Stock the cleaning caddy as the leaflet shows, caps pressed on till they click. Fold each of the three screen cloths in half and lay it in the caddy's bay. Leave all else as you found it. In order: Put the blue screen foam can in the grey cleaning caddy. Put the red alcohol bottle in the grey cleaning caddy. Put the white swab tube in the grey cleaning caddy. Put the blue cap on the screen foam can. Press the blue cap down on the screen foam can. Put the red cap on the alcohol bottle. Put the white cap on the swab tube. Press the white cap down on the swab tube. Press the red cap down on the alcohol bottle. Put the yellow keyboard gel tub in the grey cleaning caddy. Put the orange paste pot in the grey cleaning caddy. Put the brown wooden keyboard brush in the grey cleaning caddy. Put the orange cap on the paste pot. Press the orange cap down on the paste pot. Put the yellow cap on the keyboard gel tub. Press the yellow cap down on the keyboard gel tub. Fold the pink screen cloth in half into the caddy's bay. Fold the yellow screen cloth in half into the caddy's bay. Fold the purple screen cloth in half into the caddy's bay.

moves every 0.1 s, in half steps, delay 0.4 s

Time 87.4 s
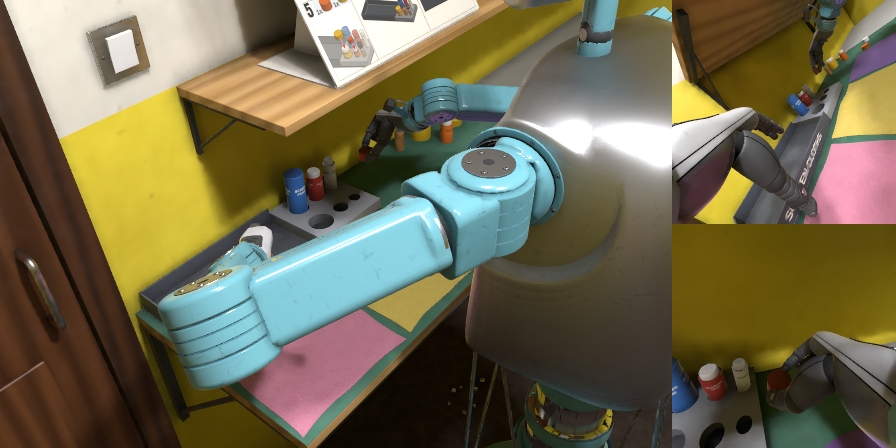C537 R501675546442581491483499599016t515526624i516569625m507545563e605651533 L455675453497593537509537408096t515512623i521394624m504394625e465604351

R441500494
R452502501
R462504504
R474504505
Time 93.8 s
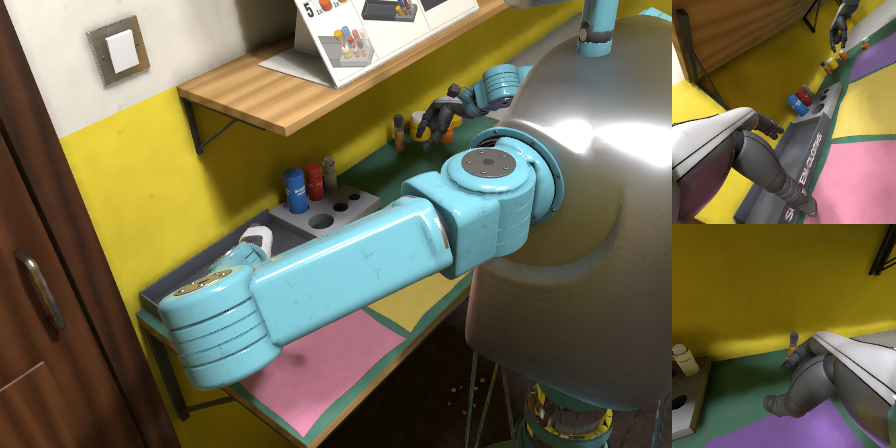C537 R536676557442581490484500599028t515517624i515576625m507544574e639637537 L455675453497593537509537408096t515512623i521394624m504394625e465604351

R579518564
R579516564
R573516558
R546510537t500499500
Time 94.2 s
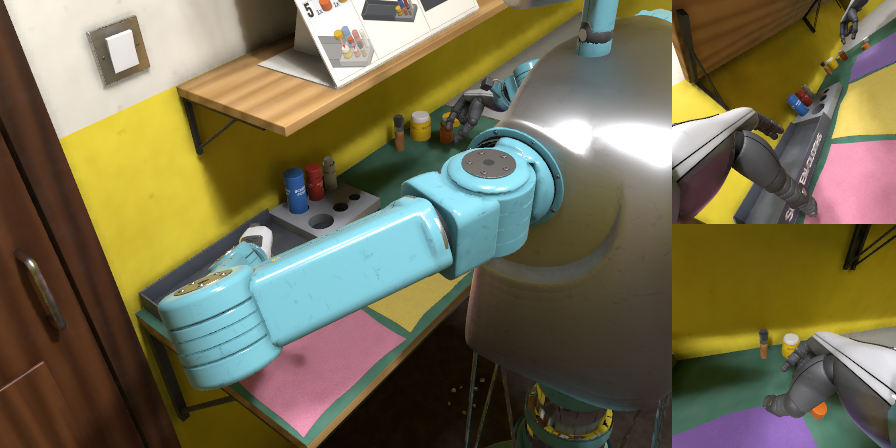C537 R554679569442581491483499599027t515518624i515576625m507544574e653619538 L455675453497593537509537408096t515512623i521394624m504394625e465604351

R518504514
hold
hold
hold
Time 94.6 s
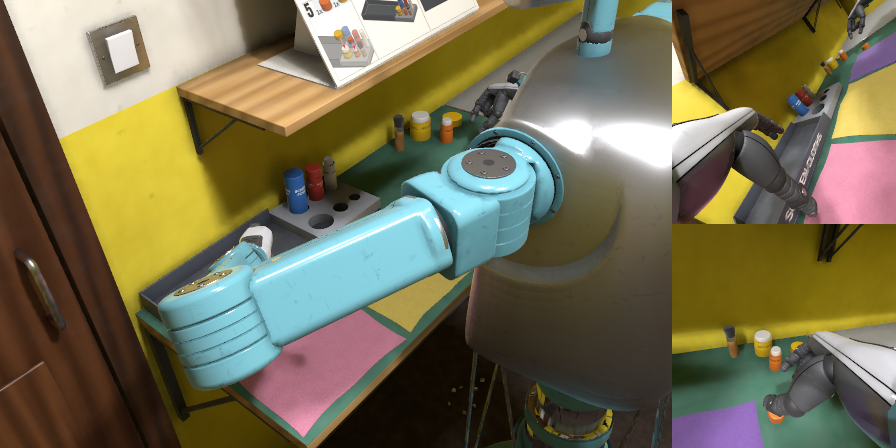C537 R570682581442581491483499599027t516518624i515576625m507544574e657605538 L455675453497593537509537408096t515512623i521394624m504394625e465604351

hold
hold
hold
hold
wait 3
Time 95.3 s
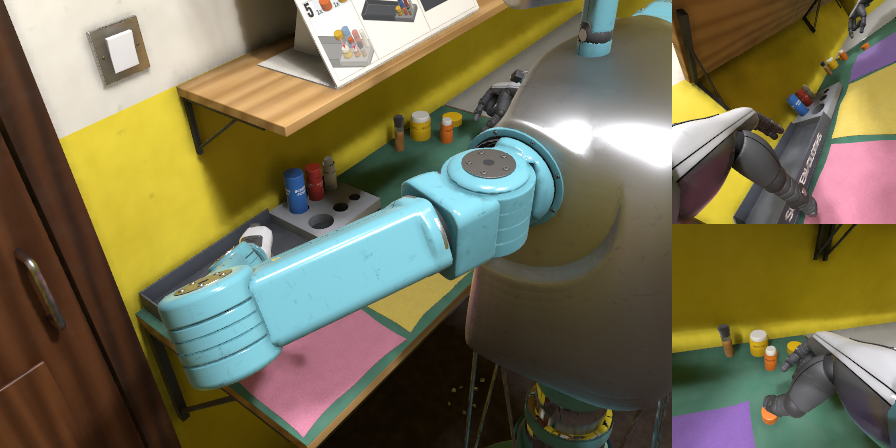C537 R570682582442581491484499599028t515517624i515576625m507544574e657603538 L455675453497593537509537408096t515512623i521394624m504394625e465604351

hold
Re500502500
hold
hold
Re500502500
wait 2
Re500500502
Re500500502
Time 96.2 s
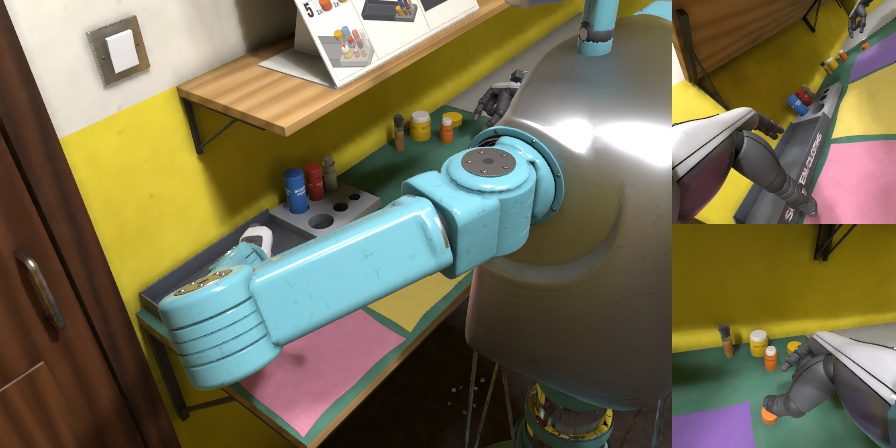C537 R570682582442581491484499599028t515517624i515576625m507544574e657603538 L456675453497593537509537408096t515512623i521394624m504394625e465604351

Re500500500
Re500500500
R500500500e500500500
R502500502t500501500i500499500
